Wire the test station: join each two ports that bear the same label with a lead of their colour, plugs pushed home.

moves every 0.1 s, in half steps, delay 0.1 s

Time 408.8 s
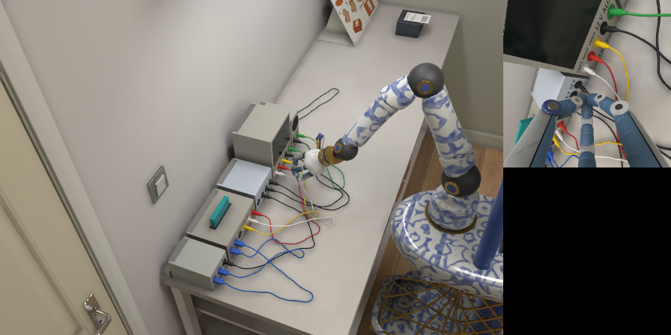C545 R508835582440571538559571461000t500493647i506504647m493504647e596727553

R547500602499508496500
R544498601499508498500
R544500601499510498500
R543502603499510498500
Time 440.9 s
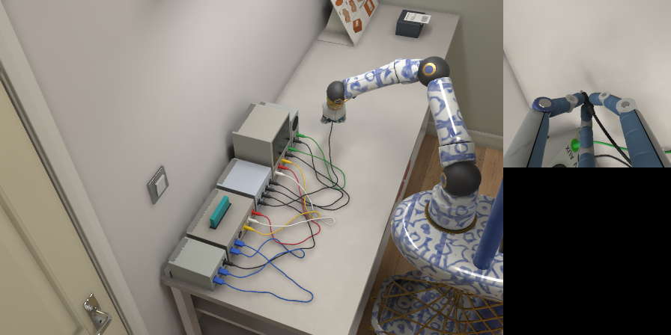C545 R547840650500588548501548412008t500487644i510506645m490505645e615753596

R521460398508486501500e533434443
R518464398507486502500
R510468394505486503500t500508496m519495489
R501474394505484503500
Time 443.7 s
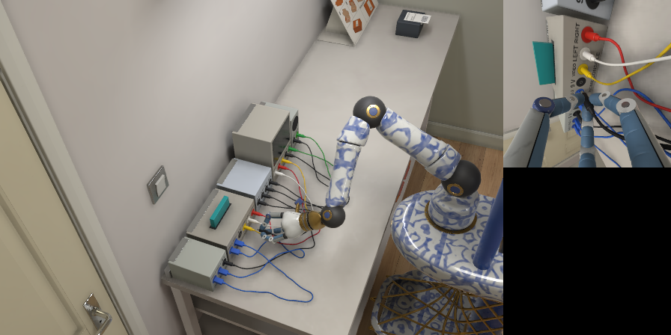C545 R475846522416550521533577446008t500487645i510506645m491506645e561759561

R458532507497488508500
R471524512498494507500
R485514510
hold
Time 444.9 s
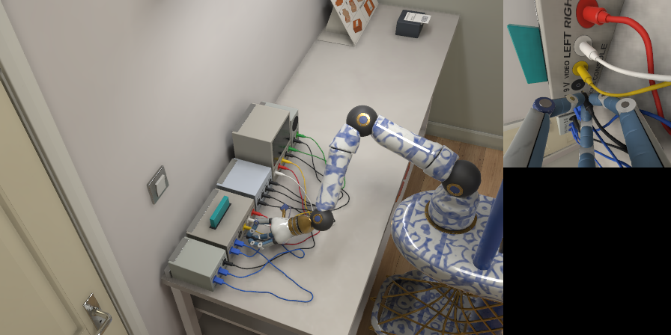C545 R466853523411544511533579449007t500487645i510506645m491505645e557772566

R491500508501492507500
R491500505501496504500
R488500505
R490500506
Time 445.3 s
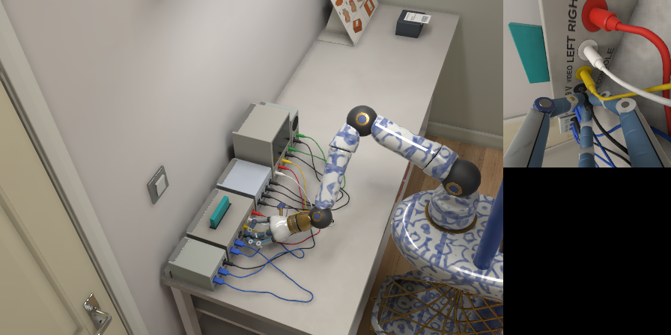C545 R464853525409540507532581451007t500487645i510506645m491505645e558776571

R491500505
hold
hold
hold
R491500502500504500500t500516491i476486483m523487483
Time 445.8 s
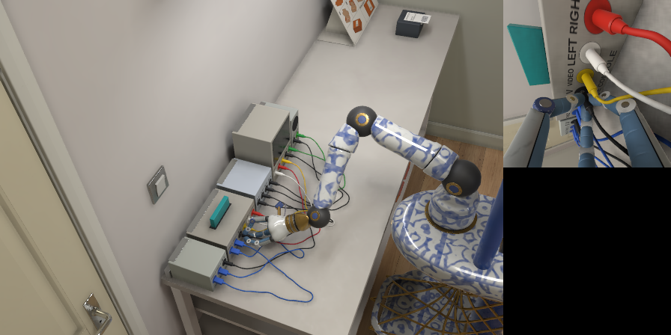C545 R463853525408540507532581451007t500487645i510506645m491505645e558776571

R487500503500508500500t500518489i475485481m525486481
R485500505i475485481
R484502506
hold
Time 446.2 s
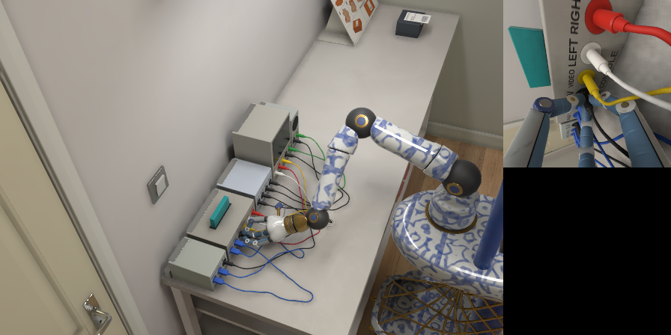C545 R462853526409540510530581450006t500488644i509506645m491505645e557777569

hold
hold
R495500504
R500498503t500511494i482489488m518490488
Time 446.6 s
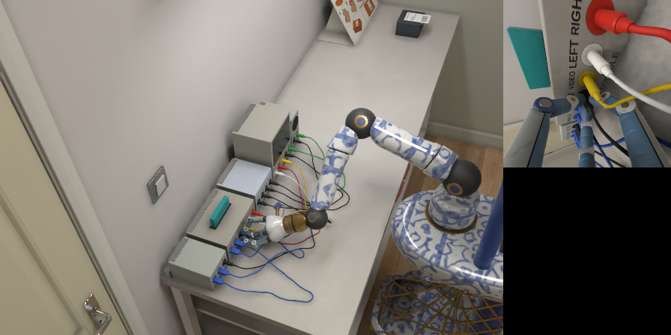C545 R461853526409540510530581450006t500488644i509506645m491505645e557777569

Rt500500499i497497497m504498497
R498500501500500497500t500492502i507503501m493505501
R503498500507502489500t500491503i509504502m492505502
R507496496513502481500t500492503i509504502m492506502
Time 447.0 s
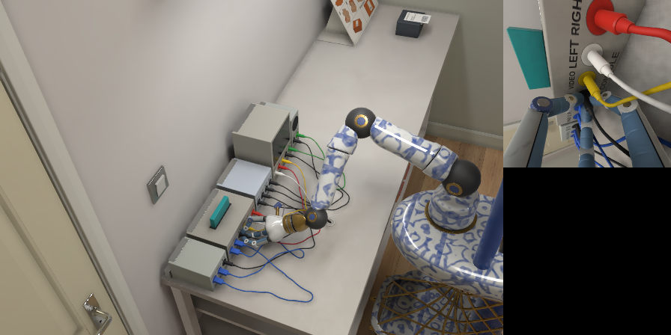C545 R461853526410541510531581451013t500484645i512508645m488506645e557777569

R515484490519504476500i507503502m493505502
R521472485522504471500i505502501m494505501
R527466482522504468500t500501500m495504501
R525462484522506468500i501500500m500500501
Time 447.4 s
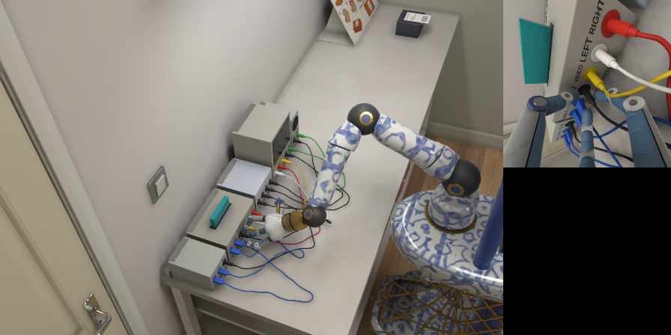C545 R465850524419555519545580461030t500478647i520513647m480512647e557766561

R524460485521506469500i500498500m502498500
R523464483519504470500i498498500
R514478488512502480500i497498499m502498499
hold
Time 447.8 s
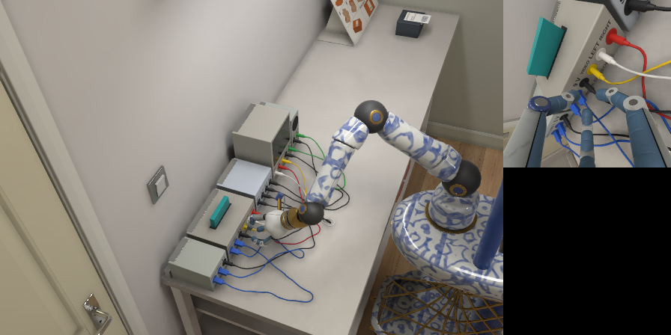C545 R470842521433567530561574471027t500480647i520511647m481511647e560754550

hold
Ri499500500
R503496500t500497500i502502500m498502500
R519482492502500506500t500491500i507504500m493504500
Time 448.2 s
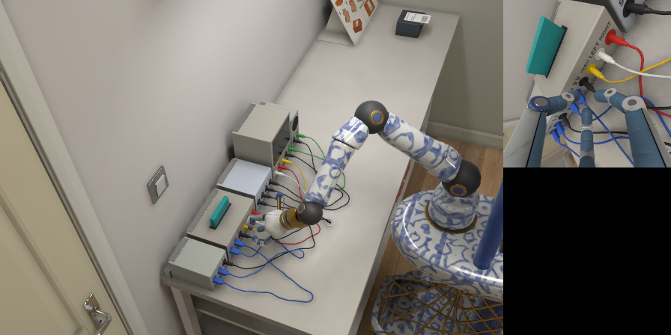C545 R470842521434569531562573471025t500480647i518510646m482510646e560754549

R538464483506500510500t500486500i511507500m488507500
R557446475507500515500t500487500i511507500m488507500
R568436469508502519500
R572432467508502519500i504502500
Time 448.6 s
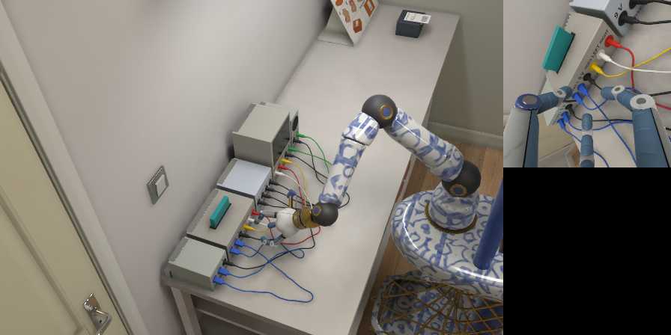C545 R479833517428561534555579474052t500465647i529517646m471517647e564747546

R571432466510500518500
R560442472509500516500
R546456480506502513500e528476481
R525476489
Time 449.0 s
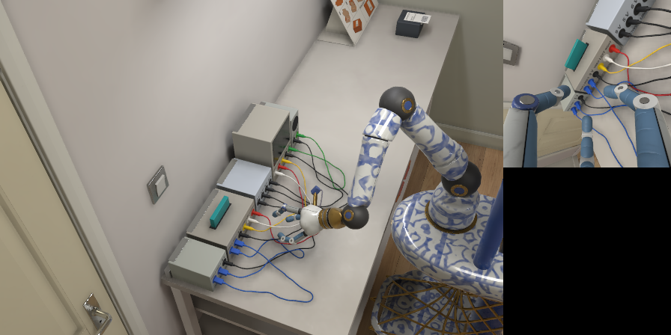C545 R493819510421549537544587479057t500463647i531518646m468518647e574736540

R507492496
hold
R500500500
hold
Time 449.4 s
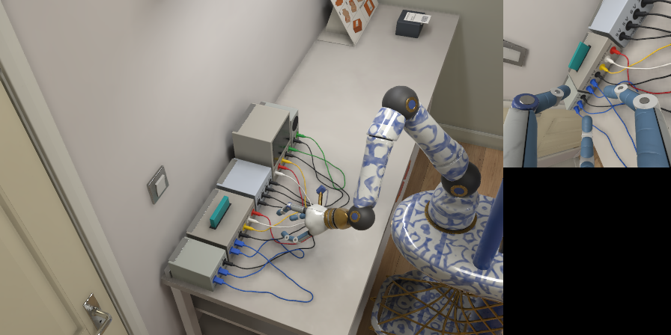C545 R495817509420547538543588480057t500463647i531518646m468518647e576734539

hold
hold
hold
hold
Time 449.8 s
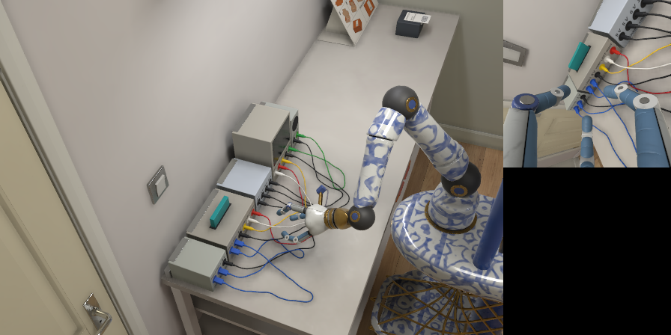C545 R495817509420547538543588480057t500463647i531518646m468518647e576734539

hold
hold
hold
hold
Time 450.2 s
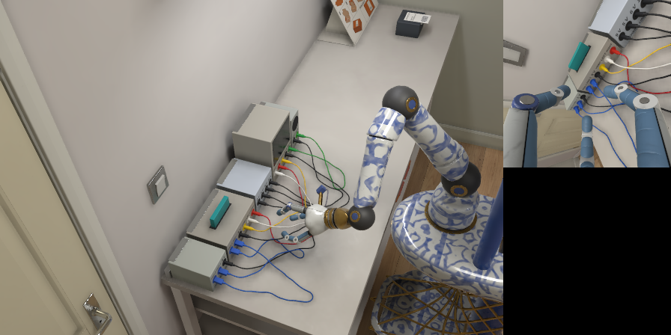C545 R495817509420547538543588480057t500463647i531518646m468518647e576734539

done
